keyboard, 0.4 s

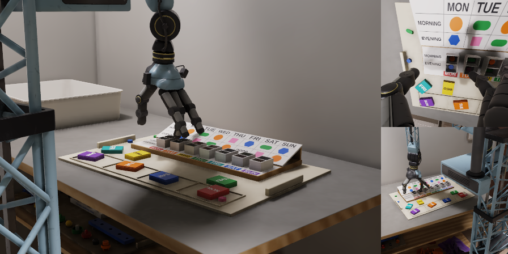R -87 315 1460, -7 99 8, 73 11 -67, 119, tips 0 -73 176, 30 124 157, 0 70 178, -30 125 157. Camera 1199, 0 22 98, 100 0 0

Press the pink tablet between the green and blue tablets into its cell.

> d2 f5 w4 e2 x1
